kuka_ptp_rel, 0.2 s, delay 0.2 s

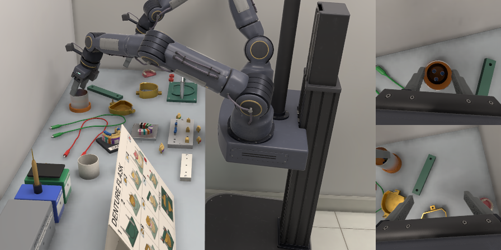R joints -4 28 5 98 138 -36 32, 567 -181 902, 44 2 -90, 4 -100 0, 109. L joints -7 68 29 51 121 -55 29, 717 14 841, 43 -9 -90, -21 -98 0, 58. Torso joints 426. Camera 78 1573 1640, 12 -86 -50, -99 -16 3

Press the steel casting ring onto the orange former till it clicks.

R: PTP_REL {A1 0.04, A2 0.15, A3 0.03, A4 -0.20, A5 0.06, A6 -0.08, A7 -0.10}
L: PTP_REL {A1 0.31, A2 0.55, A3 -0.29, A4 0.40, A5 -0.35, A6 0.89, A7 0.38}
